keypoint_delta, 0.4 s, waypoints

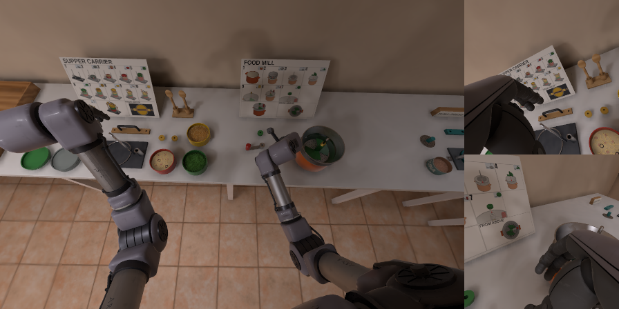R 221 723 382, -17 92 36, 89 -1 45, 42, tips 15 19 124, 23 75 125, 5 75 125, -11 40 66, -27 37 59. L -374 468 273, 0 100 0, 35 0 -94, 96, tips 15 12 123, 26 -105 124, 5 -106 125, -16 -106 122, -40 -102 103. Base. Camera 880, 0 92 40, 100 0 0

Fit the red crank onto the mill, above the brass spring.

R455591532490497492483498504t500500500i500499500m500499500r500500500l500500500 L500500500500500500500500500 B500500500
